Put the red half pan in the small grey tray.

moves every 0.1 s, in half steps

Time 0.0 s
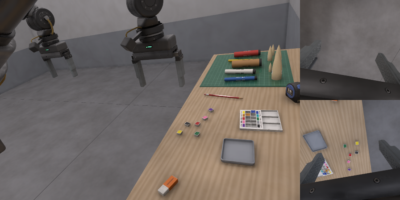C527 R497555381500600500410500544110e494466322 L401550441500600500410500544110e341458440

hold
R500504500 L500504500
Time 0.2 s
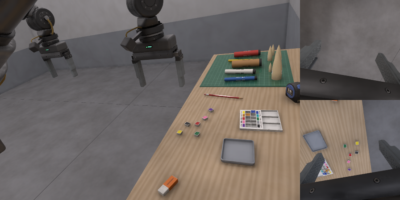C527 R497555381500600500410500544110e494466322 L401550441500600500410500544110e341458440

R500514500e500516500 L500514500e500516500
R500530500e500532500 L500530500e500530500
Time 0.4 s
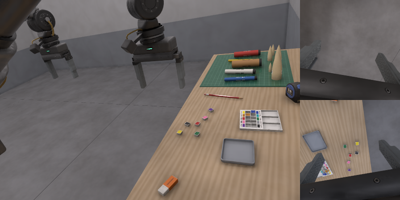C527 R497557381500600500410500544110e494467322 L401552441500600500410500544110e341460440

R500544500e500542500 L500544500e500542500
R500552500e501546501 L500552500e502548504
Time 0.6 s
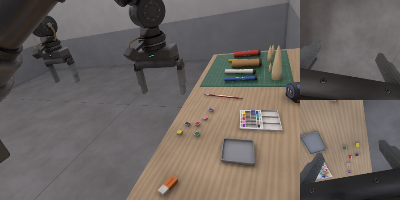C527 R497562381500600500410500544110e494471322 L401557441500600500410500544110e341464440

R500550500e501546501 L499550499e500548503
R500546500e501546501 L500546500e500544500
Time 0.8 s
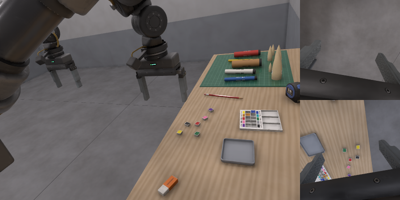C527 R497567381500600500410500544110e495476322 L401563441500600500410500544110e341469440

R499542499e500544500 L500542500e500542500
R499540499e500542500 L500540500e500542500
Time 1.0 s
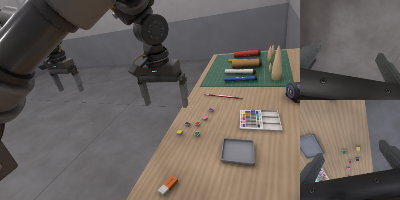C527 R497572381500600500410500544110e495481322 L401567441500600500410500544110e341474440

R500542500e500542500 L499542501e499542501
R500538500e500540500 L499540501e499540499
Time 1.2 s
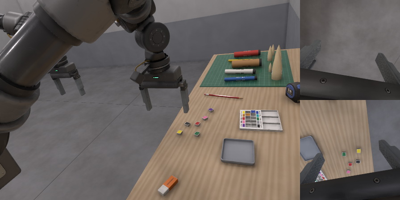C527 R497576381500600500410500544110e495485322 L401572441500600500410500544110e341478440

R499538501e500540500 L499540499e499540499
R499540501e500542500 L499540499e500542500
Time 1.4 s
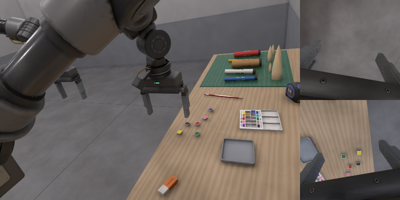C527 R497580381500600500410500544110e495490322 L401576441500600500410500544110e341482440

R499536499e499540499 L500536500e499540499
R500524500e496530496 L500524500e497530495
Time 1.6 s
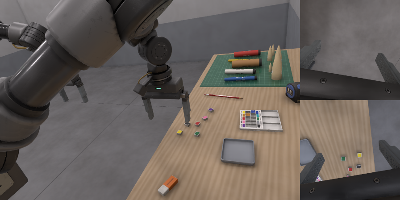C527 R497584381500600500410500544110e495494322 L401580441500600500410500544110e341487440

hold
hold
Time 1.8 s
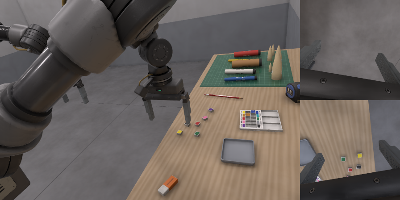C527 R497584381500600500410500544110e494496322 L401580441500600500410500544110e341489439

R499500499
hold
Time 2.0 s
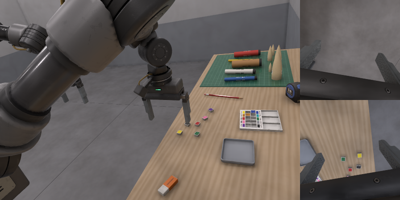C527 R497584381500600500410500544110e494495322 L401580441500600500410500544110e341488439

hold
R511506512501504499487
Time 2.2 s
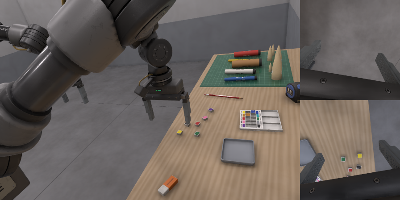C527 R497585381500600500410500544110e494496322 L401580441500600500410500544110e341488440

R521510527501508499460
R537518546504512498500
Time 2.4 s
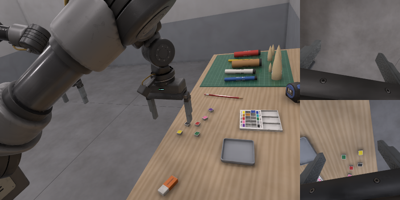C527 R500586384501600501412500547098e494496324 L401580441500600500410500544110e341488439

R549526562505514497460
R558534573505516497460
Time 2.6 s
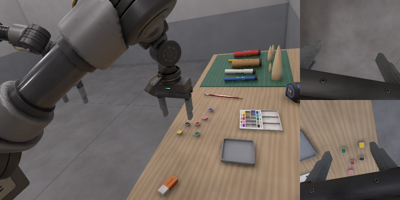C527 R505589391502600502415500552069e494497330 L401580441500600500410500544110e341488439

R563540577505516497460
R563548577507516495468
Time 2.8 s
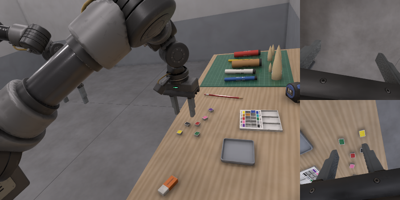C527 R512594399502600504418500557040e494500338 L401580441500600500410500544110e341488439

R557550572505516494500
R546550557504514496500
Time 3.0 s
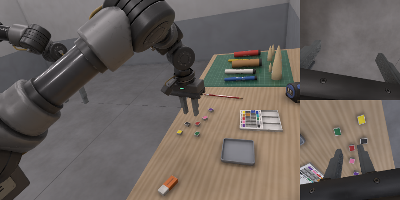C527 R518599407504600505421500562030e494504346 L401580441500600500410500544110e341488439

R534546543505510497500
R521536527
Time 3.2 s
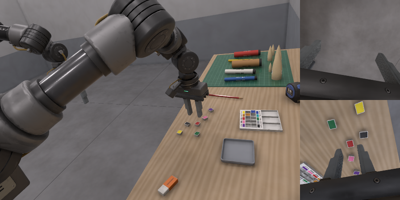C527 R521604410505600506423500564030e494508352 L401580441500600500410500544110e341488439

R514526515
R506514508
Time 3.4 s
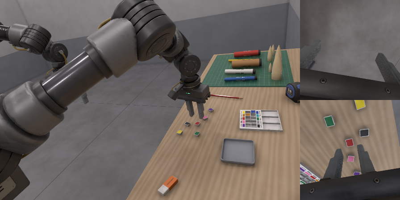C527 R522606412505600507423500564030e494511354 L401580441500600500410500544110e341488439

hold
hold
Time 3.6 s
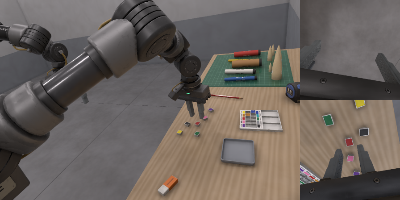C527 R522606412505600507423500564030e494511354 L401580441500600500410500544110e341488439

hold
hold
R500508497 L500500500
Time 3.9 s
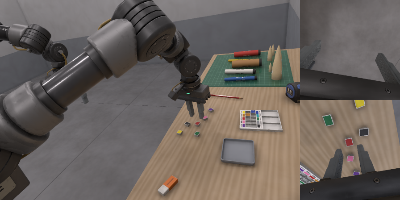C527 R522606412505600507423500564030e494511354 L401580441500600500410500544110e341488439

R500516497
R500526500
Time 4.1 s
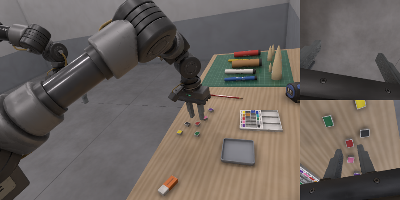C527 R522608412505600507423500564030e495512354 L401580441500600500410500544110e341488440

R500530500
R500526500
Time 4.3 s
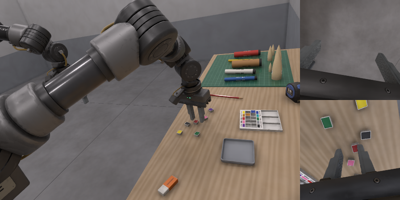C527 R522611412506600507423500564030e495514355 L401580441500600500410500544110e341488440

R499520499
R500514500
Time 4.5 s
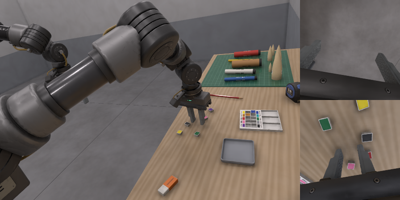C527 R522613412505600507423500564030e495515355 L401580441500600500410500544110e341488440

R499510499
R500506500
